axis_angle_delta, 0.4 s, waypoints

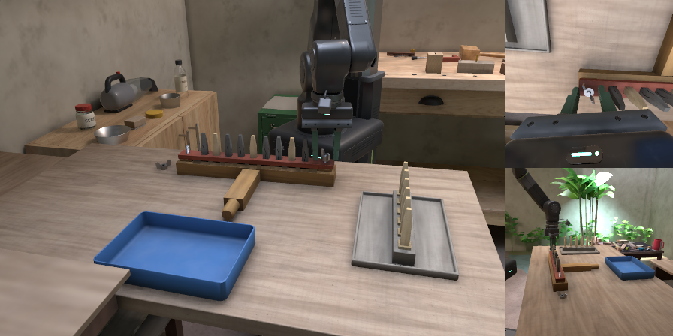R 351 200 71, 0 0 -100, 55 -83 0, 36. Base. Camera 1161 692 469, -68 -61 -41, -65 76 -4

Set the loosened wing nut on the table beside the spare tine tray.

position: 0.0 0.0 2.4; rotation: 0.00 0.00 -1.00 27.0
